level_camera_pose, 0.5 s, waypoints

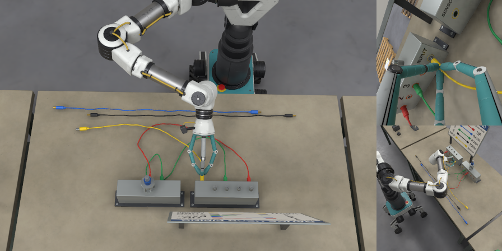R 81 1645 598, -1 65 -76, 1 76 65, 3, tips 0 -6 198, 6 6 199, -8 6 200. Base. Camera 1703, 2 90 43, 100 -2 0
R520911399499565424501576565003t500500500i500500500m500500500 B500500500

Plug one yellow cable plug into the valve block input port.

R520911396499565424501576565002t500510497i486490493m516489493
